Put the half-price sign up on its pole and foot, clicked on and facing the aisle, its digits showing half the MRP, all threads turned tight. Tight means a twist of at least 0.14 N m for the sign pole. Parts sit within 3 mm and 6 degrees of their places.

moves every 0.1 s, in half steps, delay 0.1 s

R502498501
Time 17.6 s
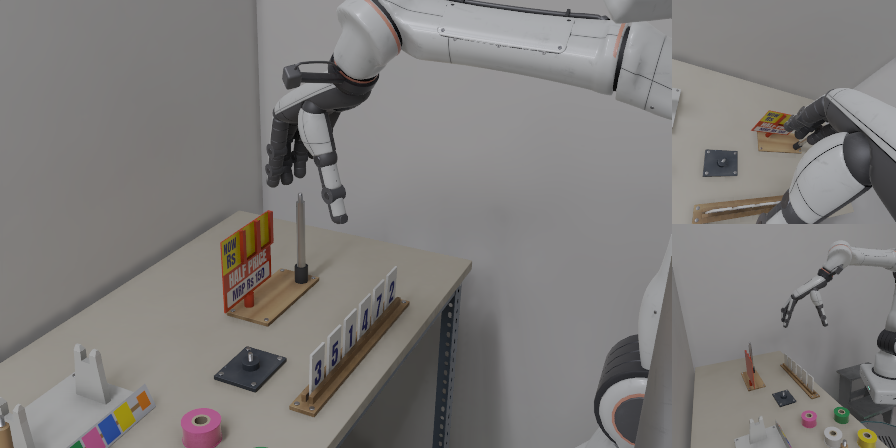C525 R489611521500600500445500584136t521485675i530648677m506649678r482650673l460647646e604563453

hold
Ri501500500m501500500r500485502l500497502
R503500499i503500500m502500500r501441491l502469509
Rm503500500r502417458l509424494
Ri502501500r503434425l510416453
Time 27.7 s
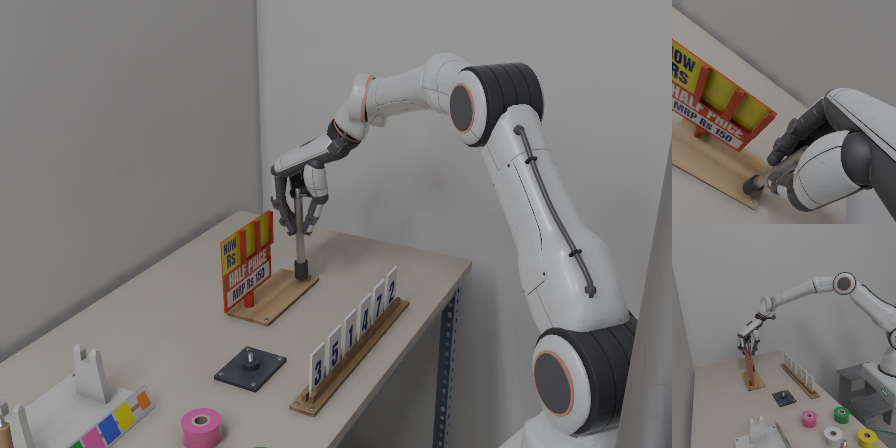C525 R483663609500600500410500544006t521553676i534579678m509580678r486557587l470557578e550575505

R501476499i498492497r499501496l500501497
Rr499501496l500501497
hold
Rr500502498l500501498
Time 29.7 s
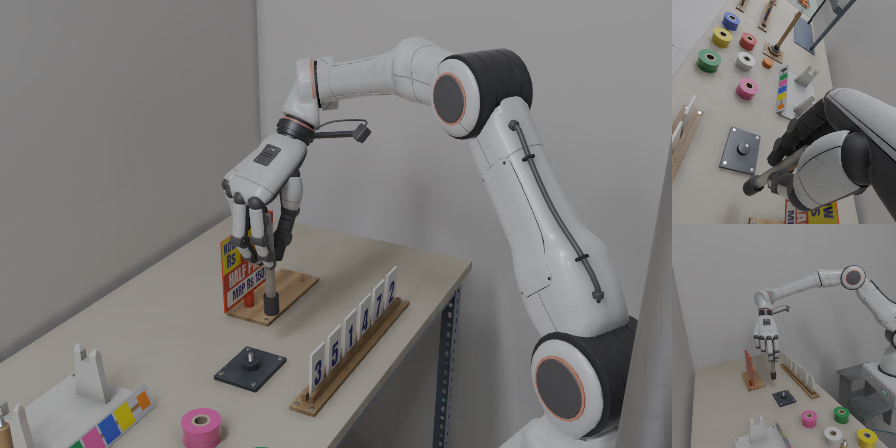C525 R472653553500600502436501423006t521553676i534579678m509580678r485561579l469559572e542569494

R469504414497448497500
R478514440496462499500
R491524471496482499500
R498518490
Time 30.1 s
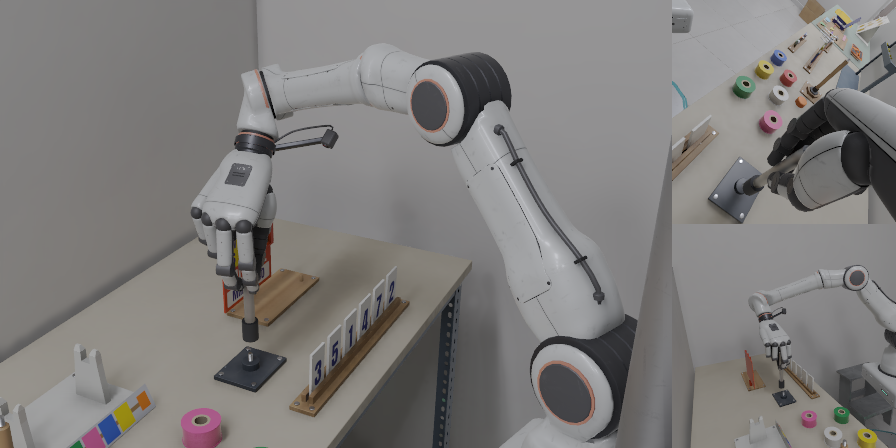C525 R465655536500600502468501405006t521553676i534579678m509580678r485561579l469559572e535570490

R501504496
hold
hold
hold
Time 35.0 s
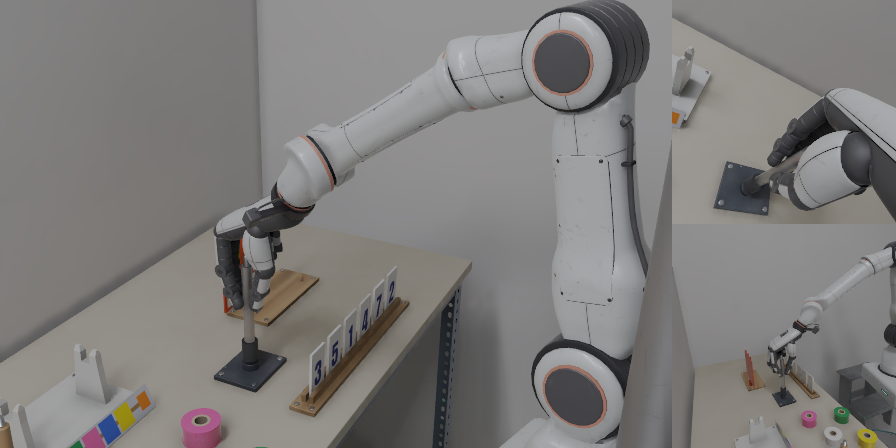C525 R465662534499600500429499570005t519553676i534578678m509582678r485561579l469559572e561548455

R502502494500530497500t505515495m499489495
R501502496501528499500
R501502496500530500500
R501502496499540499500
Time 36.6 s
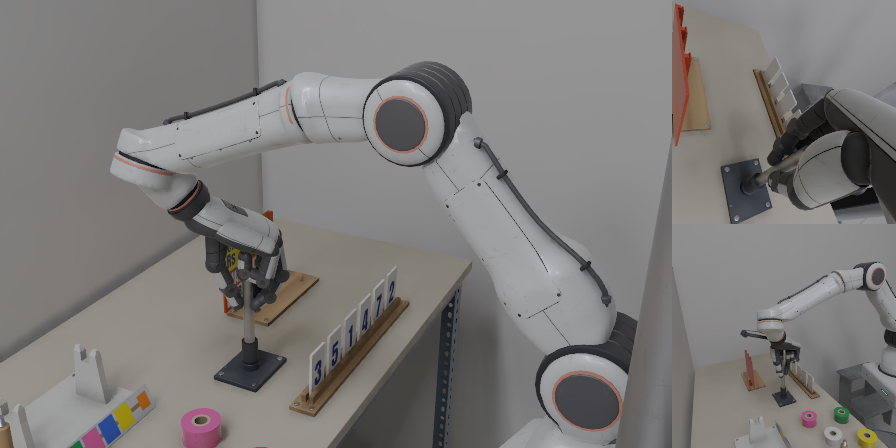C525 R464662535500600502597500526005t521554676i534579678m508581678r485561579l469559572e522568471

R501500501497602500500
R501500501499600501500
R501500501499600501500
R501500501497592503500t501514496
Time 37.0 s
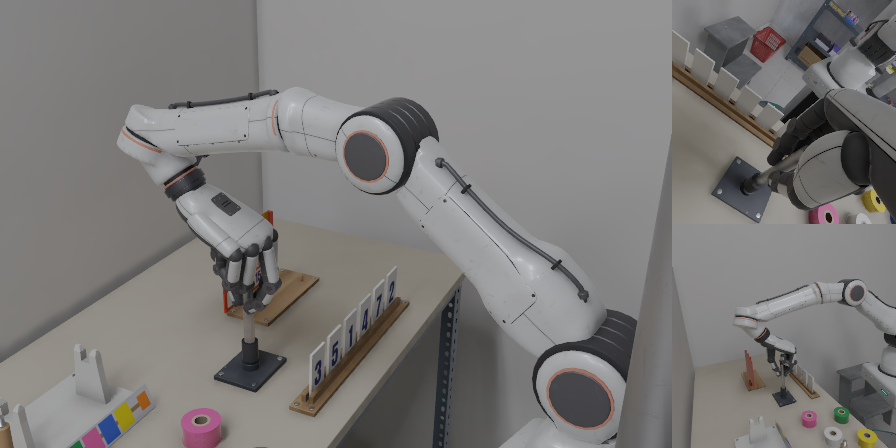C525 R464662535501600502587500451005t522554676i534579678m508581678r485561579l469559572e515582484

R503500500497584503500
R503500500497582503500
R503500500499578504500
R503500500500570503500t501510497i498493498m500493497
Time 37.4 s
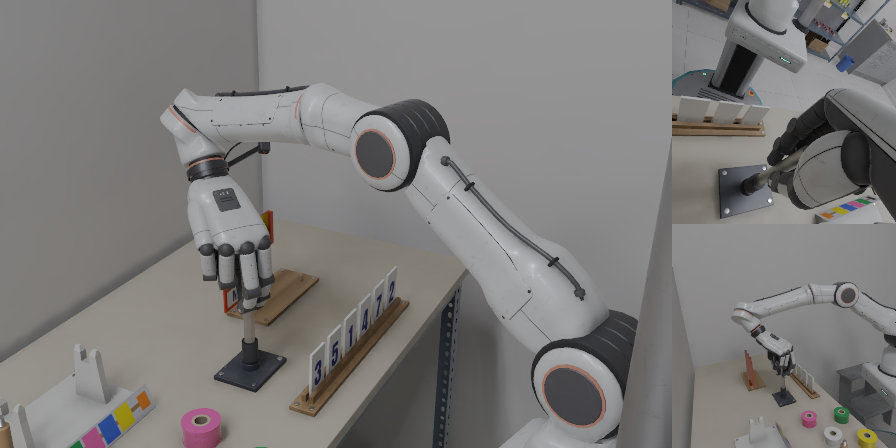C525 R464662536501600501540500408004t521554676i534579678m508580677r485561579l469559572e519585493

R501500499500544503500t500503499i499498499m500498499
R501500499499508504500t500499500i500501500m500501500
R500500497499466504500t500499500i500501500m500501500
R500500497499434501500t500498500i500502500m500502500
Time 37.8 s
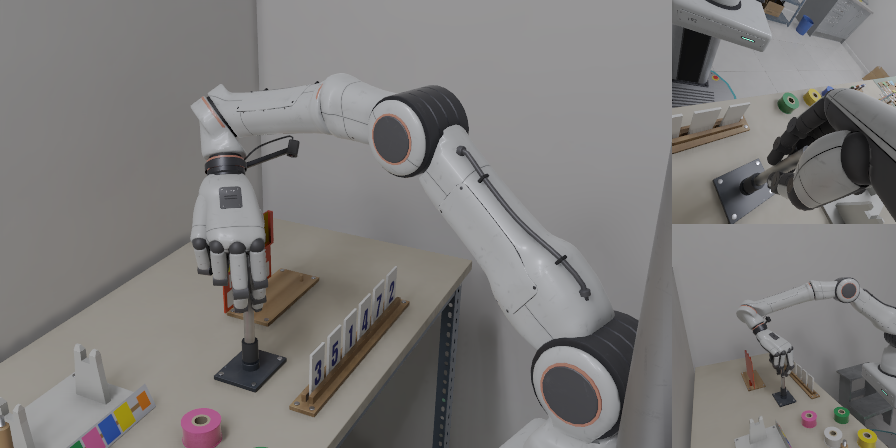C525 R465662536500600500520500402007t522552677i535580678m508581678r485561579l469559572e525581494

R498500496501420499500t500498500i500502500m500503500
R498498496501418499500t500494500i500507500m500507500r500499502l500499502
R501498496501416499500t500491500i500510499m500508500r500498506l501498505
R501498496501408499500t500493500i499508499m501505500r501495507l502496506
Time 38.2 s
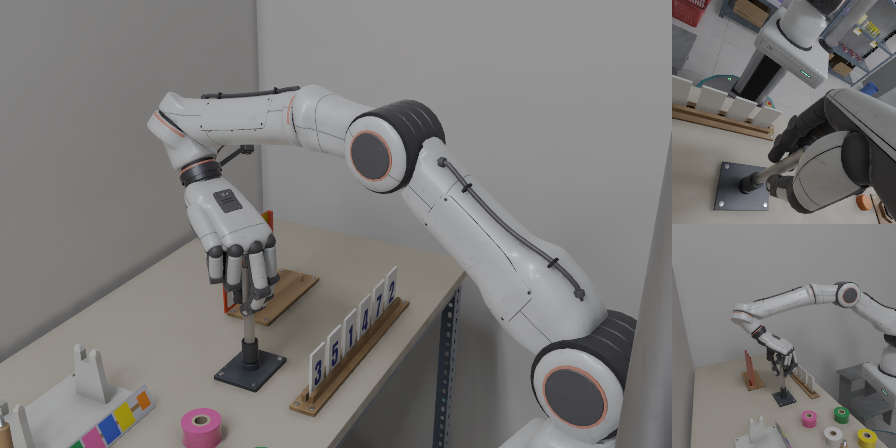C525 R464662535499600500571501429018t522547677i535586678m508587678r485560581l469559573e518585491

R502498494501400496500i499503500r500498508l501498507
R502496494501396496500r500500505
R501496496503396497500r500501505l500501504
R503494497501396499500i500499500r500500503l501500503
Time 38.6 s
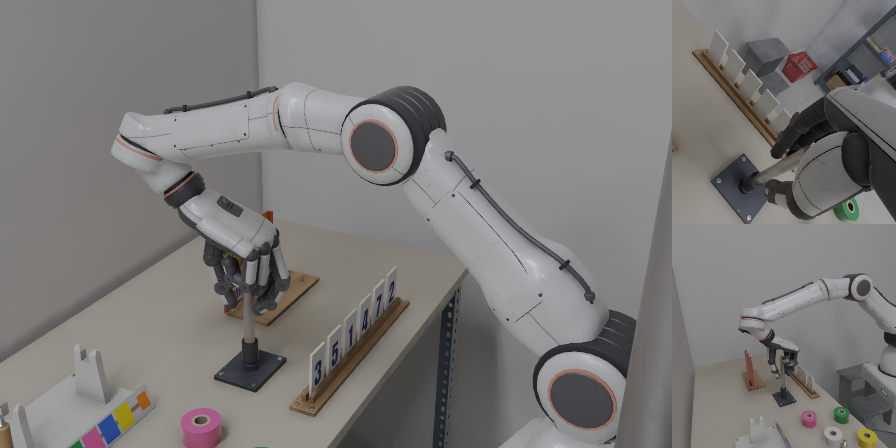C525 R464663534499600500600501497027t521542677i534591678m509590678r486558590l469556581e516577480

R503494497501398499500r500500503
R504494498503396500500r500499502l501499502
R505496497503394500500l500500501
R505494497503398500500
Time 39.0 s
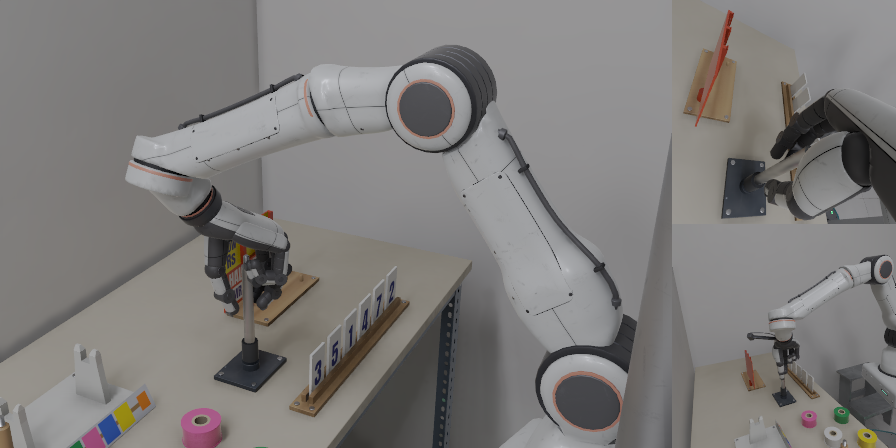C525 R464663534500600499573501568027t521542677i534591678m509590678r486557594l470555584e528563467

R504494498503400500500
R504496498503402500500
R505496497501404501500
R507494498501414501500
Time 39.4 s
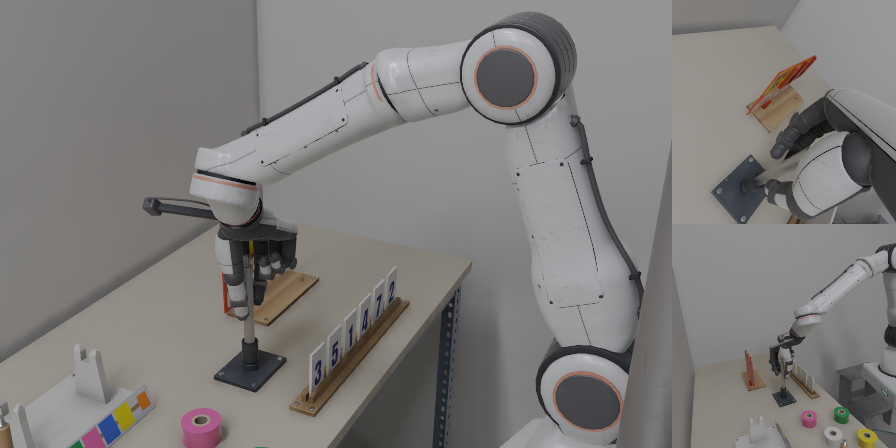C525 R464663534501600500507500600027t521542677i534590678m509590678r486557594l470556585e546552458

R506494500501430501500
R504496501501442501500
R504496501501446501500
R504496501501454501500
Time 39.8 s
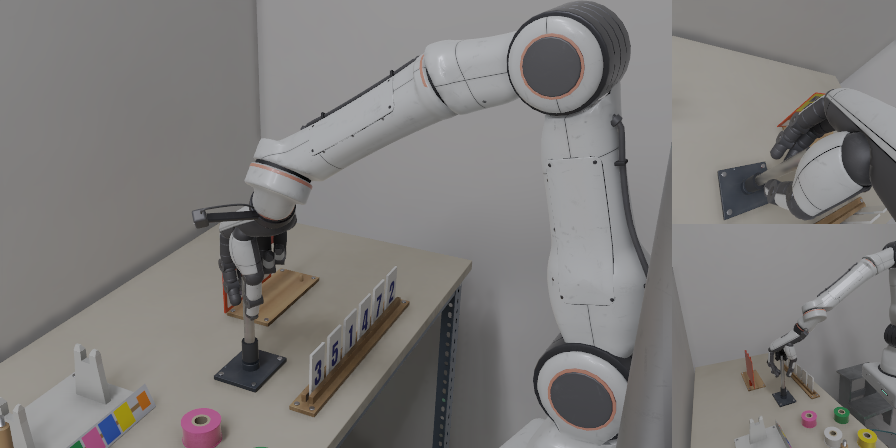C525 R464662533501600500457501590027t521542677i534590678m509590678r486557594l470556585e557549455

R504496501501464501500
R504498501500468500500
R504498501500470500500
R503498503500470500500
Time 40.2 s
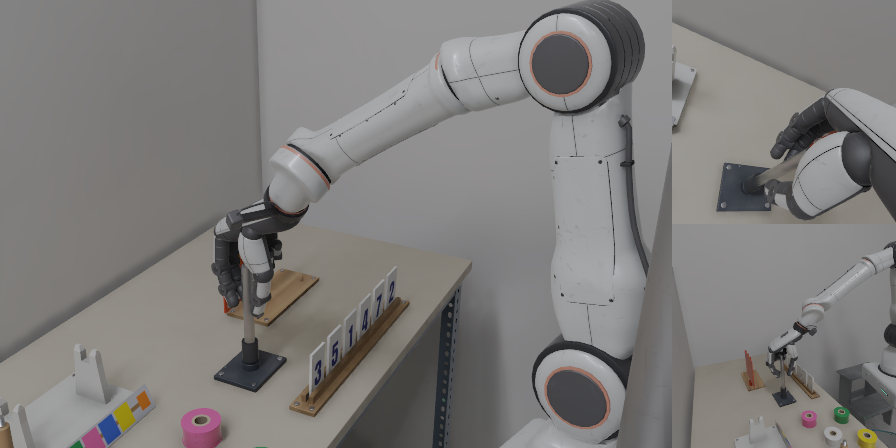C525 R465662534501600500434500575027t521542677i534590678m509590678r486557594l470556585e560548455

R504498501499470501500
R501498501500472503500
R501498501501470501500
R503498500500468500500
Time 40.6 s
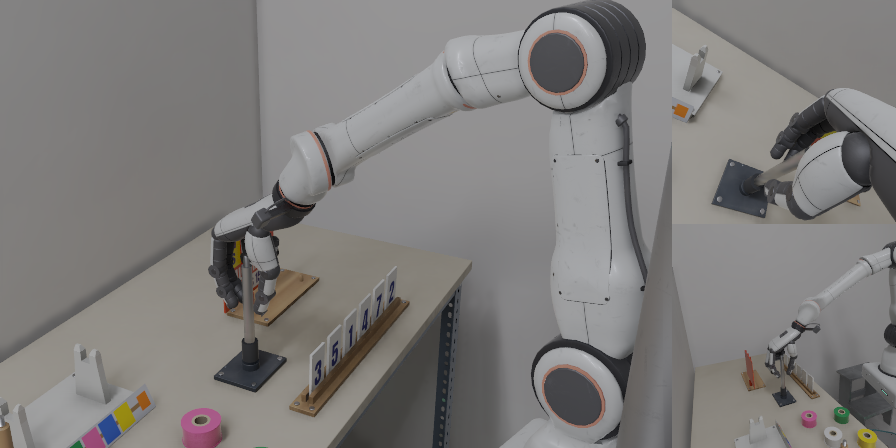C525 R465662534500600501419500558027t521542677i534590678m509590678r486557594l470556585e561548456

R503498500497468500500
R501498499499468501500
R503498500499468501500
R503498500499466501500
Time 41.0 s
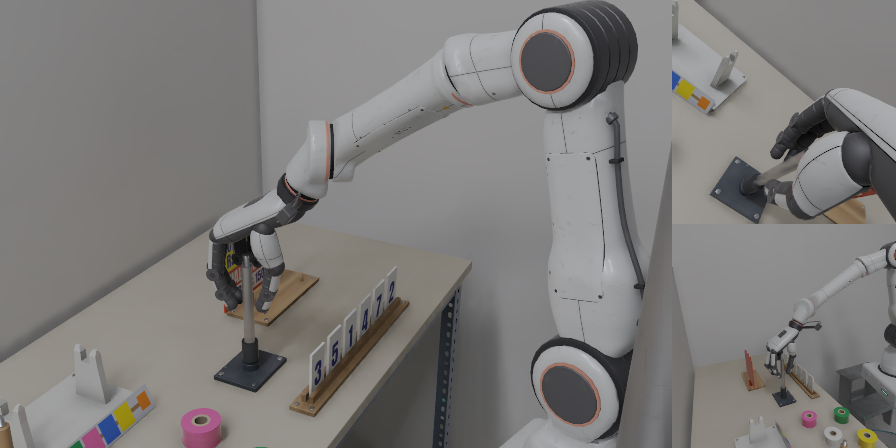C525 R465662534500600501407500537027t521542677i534590678m509590678r486557594l470556585e560549459

R501498501499460501500
R501500501499448499500
R501498501499440499500
R501500501497430500500
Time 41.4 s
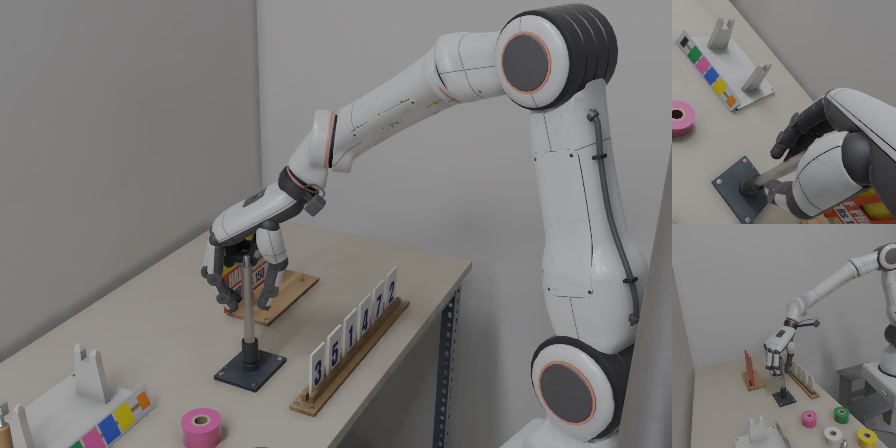C525 R465662534501600501400501502027t521542677i534590678m509590678r486557594l470556585e556551465

R501500501497416500500
R503500503499406499500
R501500501499404499500
R503502500497406497500t500503500i500497500m500497500
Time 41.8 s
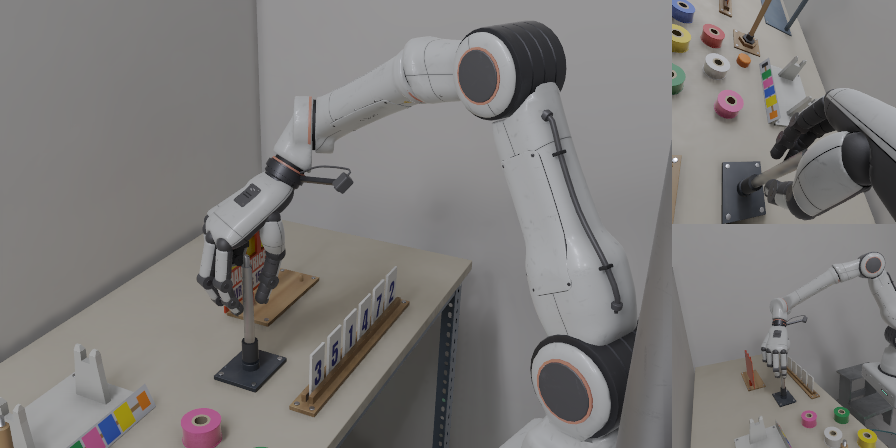C525 R465662535499600502419501441027t521542677i534590678m509590678r486557594l470556585e548558479

R503502500497412497500t500505500i500496500m500496500
R503500500498426496500t500505500i500496500m500496500
R501500499498452496500t500505500i500496500m500496500
R501500499498472496500t500504500i500496500m500496500
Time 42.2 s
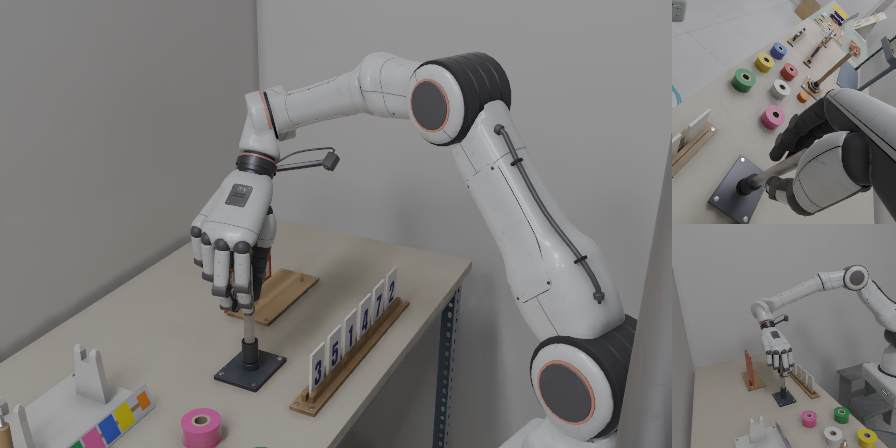C525 R464662535498600501468500405018t522547677i534586678m509586678r486557594l470556585e536569490

R503500500498488496500t499500500i500495500m500496500
Rt500499500i500495500m500496500
Ri500495500m500496500
Ri500497500m500495500
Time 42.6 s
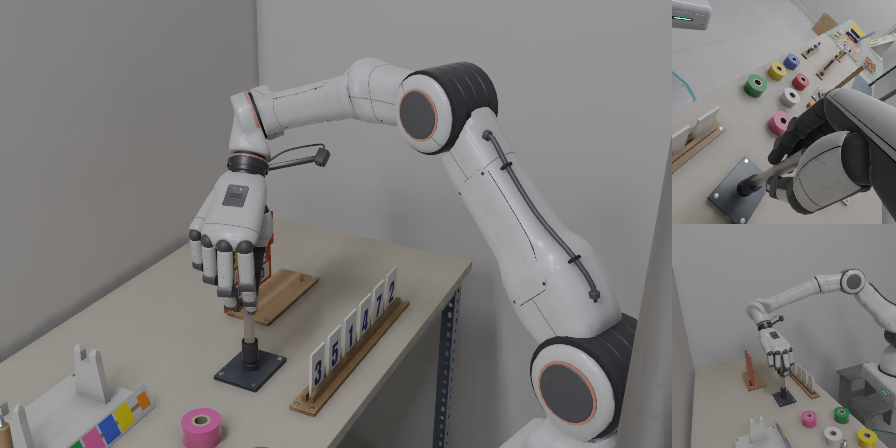C525 R464662535500600500476500403012t521548677i534581678m509581678r486557594l470556585e533573492

Ri500501500m500495500
Rm500495500
R503500500500508500500t500505499i499497499m500499499
R503500500500542500500t501510497i499493498m500497497r500501496l501500497
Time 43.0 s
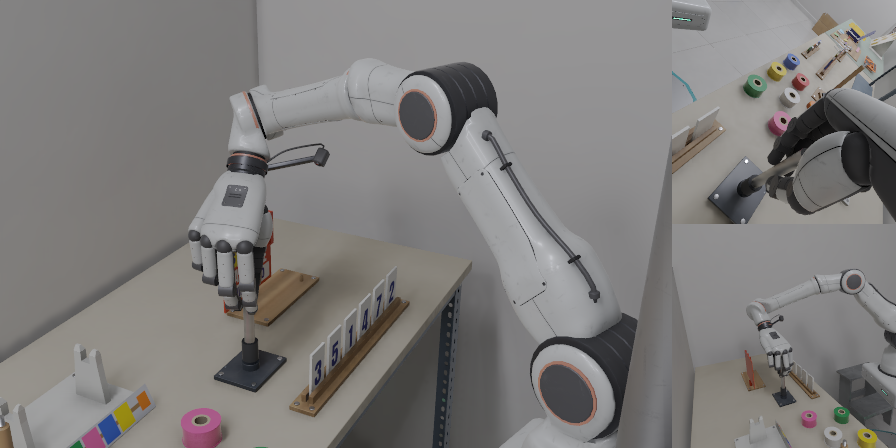C525 R464662535500600500475500403010t522547677i534581678m509576678r486557594l470556585e533573492

R506498500500578500500t501513496i499493498m500496497r500500496l501501496
R507496498501596501500t502513496i498493498m499495498r500500496
R505496497503602503500t503514496i498493498m499494498r500500496l501501496
R505496497503602503500t504516495i498492497m499493497r500500496
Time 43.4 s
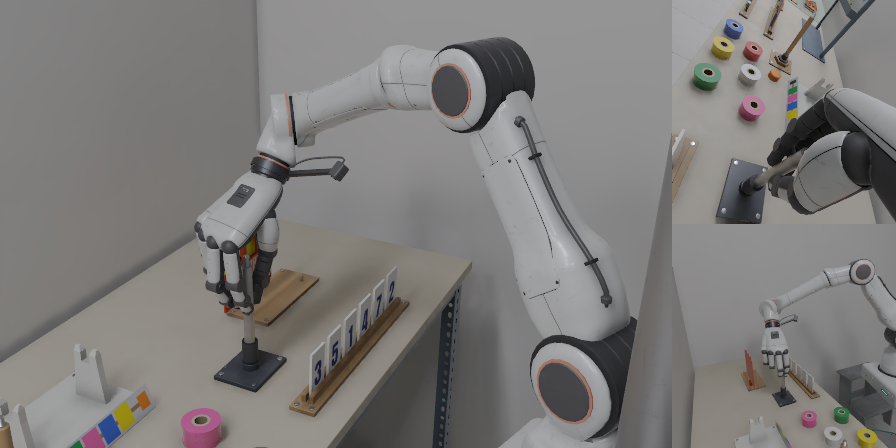C525 R465662535501600500426501433006t519550676i534578678m509576677r486557589l470557581e541564486

R504498496503598503500t505517495r500501496l500501497
R504498496503590503500i498492497r500501496l500501497
R505496494503574503500r499501496l500501497
R504496493503566503500
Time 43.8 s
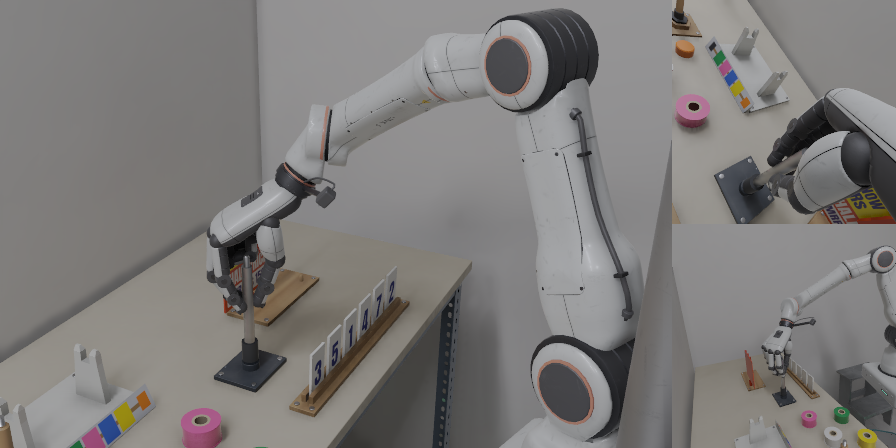C525 R465662535501600499400501497005t519551676i534578678m508576677r486558584l470558576e553553470

R502498494501556501500i498491497r499501497l500501497
R502498494503542500500
R502498494503534500500t506515496r500502498l500501498
R502498494503532500500
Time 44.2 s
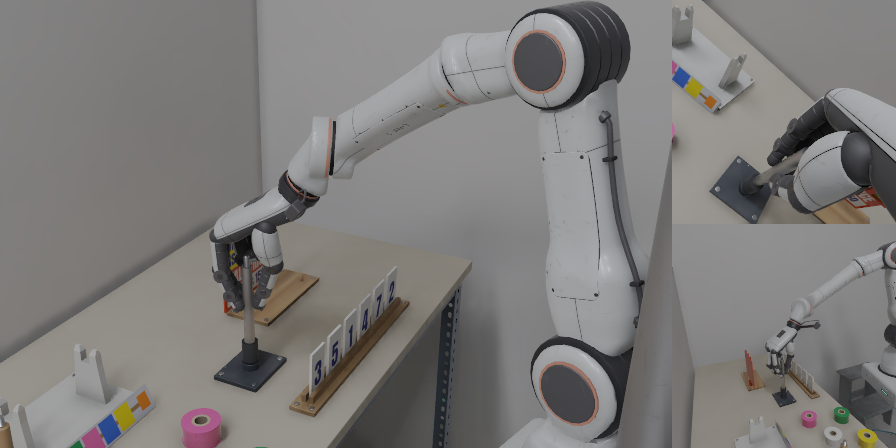C525 R465662535500600500406500535005t519551676i534578678m508576677r486559580l469559573e558550461

R502498494501532499500
R502498494500532500500t506515495i498490496r500502499
R501498493500532500500
R501498493501530499500
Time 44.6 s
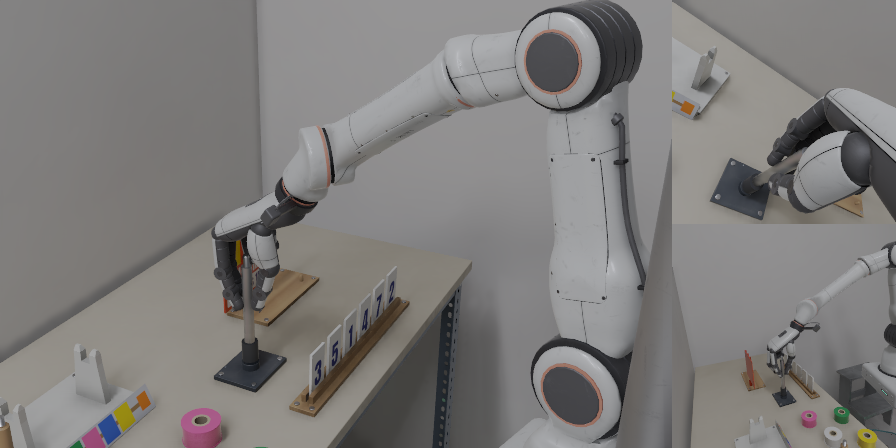C525 R465662535500600500418500557005t520552676i534579678m508576677r486561579l469560572e560549457

R501498493501530499500
R501498493500528500500
R501498493500528500500
R500498494501530499500
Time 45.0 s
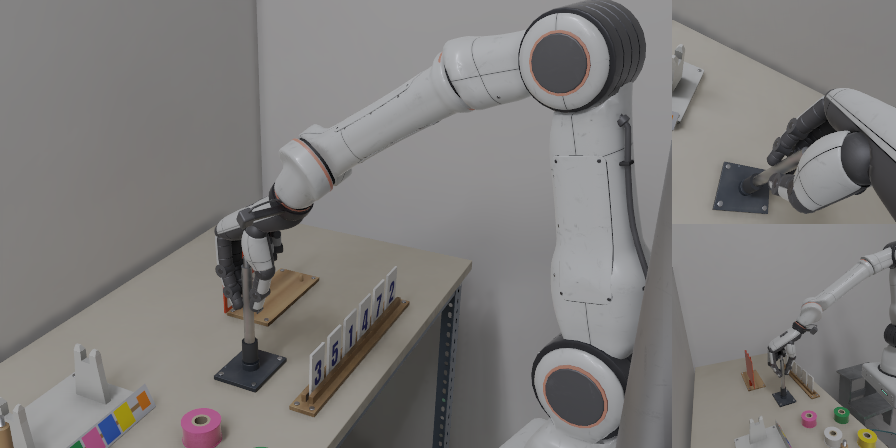C525 R465662535500600500432500573004t520552676i534579678m508576677r486561579l469560572e561548455

R500498494501530499500t507515495i497489496
R498498493500532500500
R498498493500544500500
R498498493501552499500
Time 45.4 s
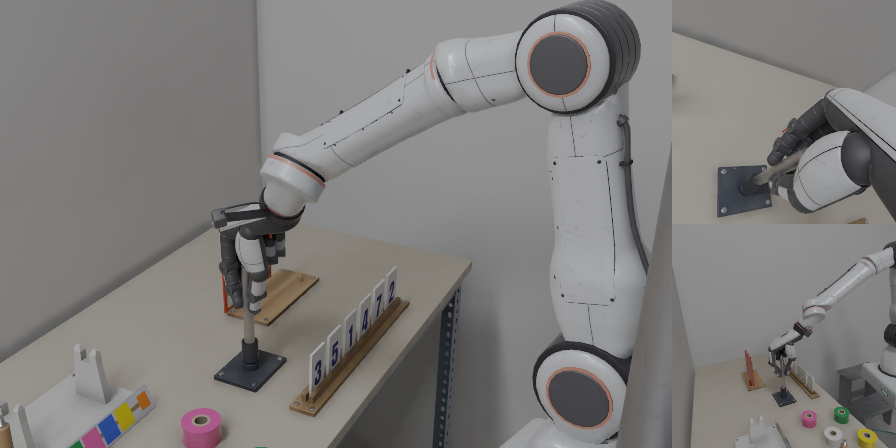C525 R465662534500600500453500588004t520552676i534579678m508576677r486561579l469560572e559548455

R498498493501556499500
R497498495501564499500
R497498495500580500500
R496498496500590500500
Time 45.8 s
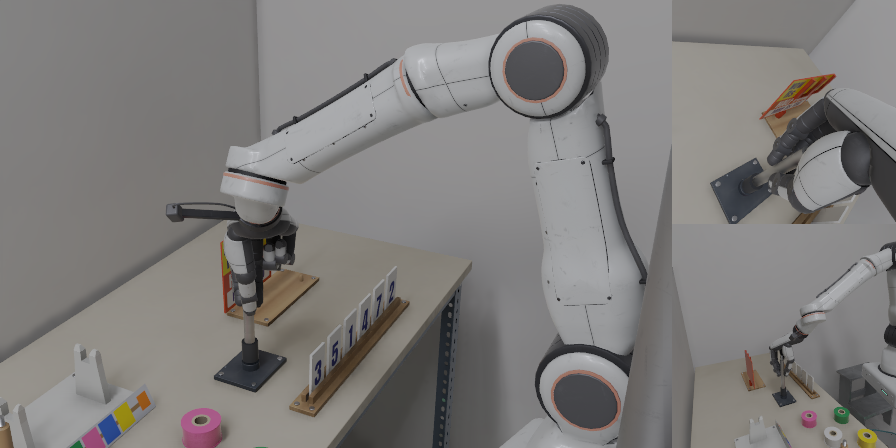C525 R465662534499600500498500600004t520552676i534579678m508576677r486561579l469560572e553550456

R496498496500596497500t507514495i497488495m500494497
R496498499500598497500
R496498499499600499500
R496498499499602499500
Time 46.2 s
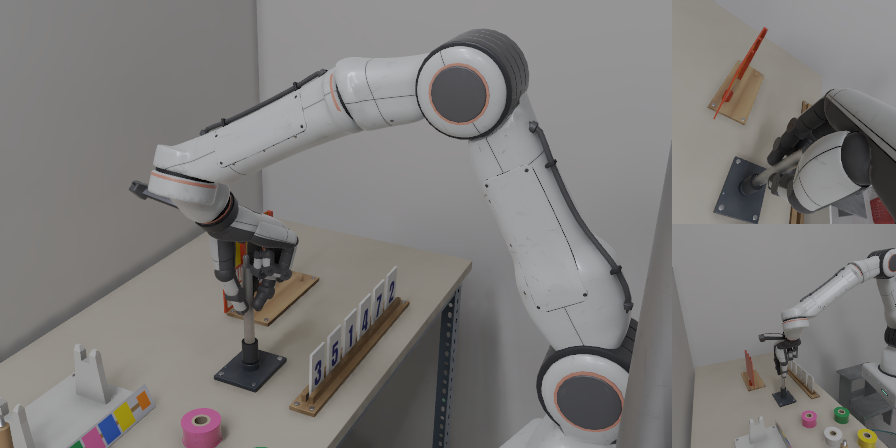C525 R465662534500600501566499575004t521552676i534579678m508576677r486561579l469560572e535558462

R497498500499602499500
R497498500497600500500
R499498501499600501500
R500498503499602501500
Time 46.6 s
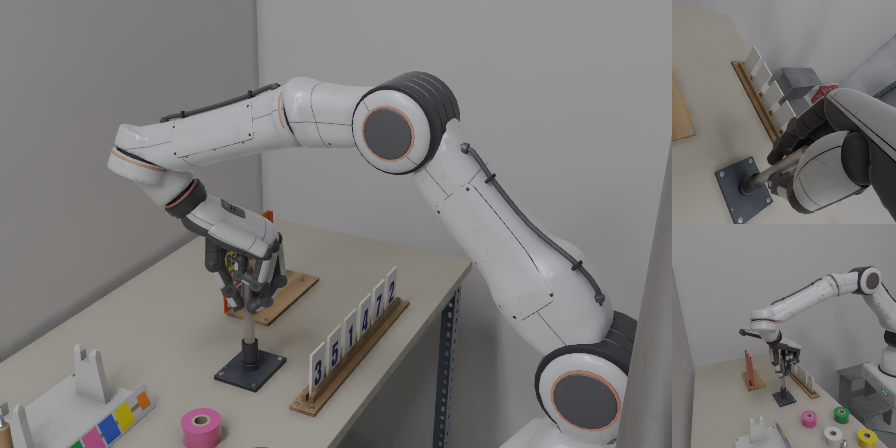C525 R464663534500600501600500507004t521552675i535580678m508576677r486561579l469560572e519572474

R500498503499604501500t506514496i496486495m500495498
R501498501497600503500
R501498501497594503500
R501498501497588503500
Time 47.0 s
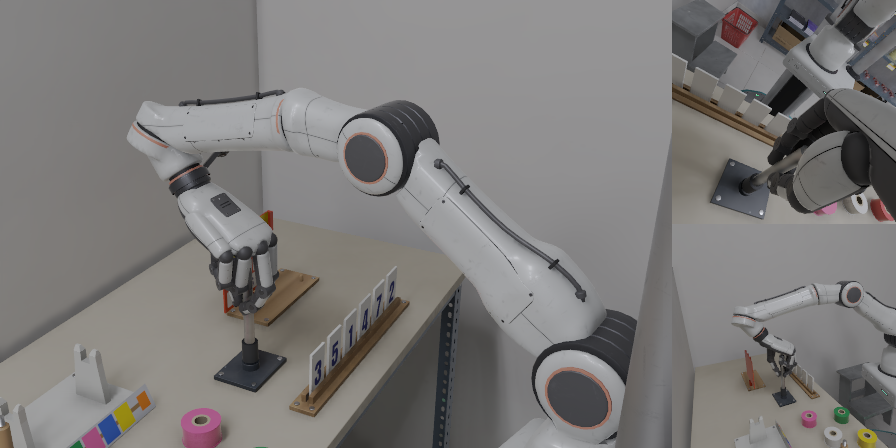C525 R464663534501600501577500436005t522552676i534580678m509575677r486561579l469560572e515584487

R504496501499584501500
R504496501500580503500
R503496500499566504500t503509497i498492497m500498499
R503496500499538504500t501502500i500499500m500500499
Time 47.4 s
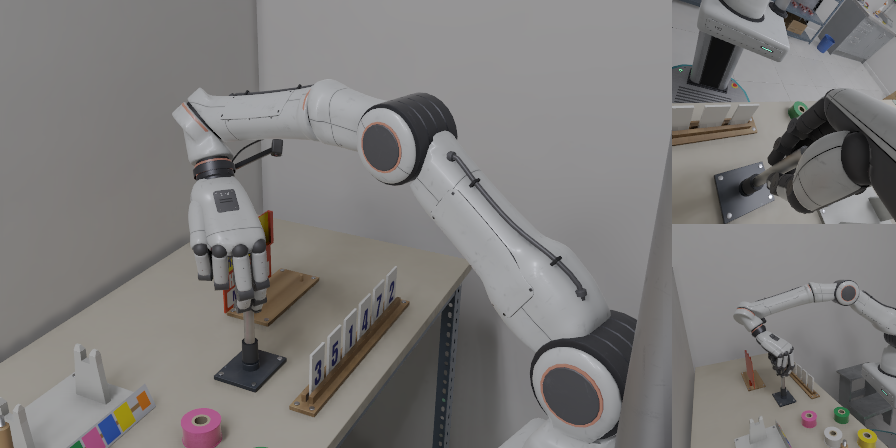C525 R464663535502600501525500403005t522551676i534580678m509574677r486561579l469560572e521583493

R503496500499500504500t500499500i500501500m500501500
R503496500500458503500i500502500m500502500
R501498499501432501500t500499499i500502499m500502500
R501500499500420500500t500498500i500502500m500503500
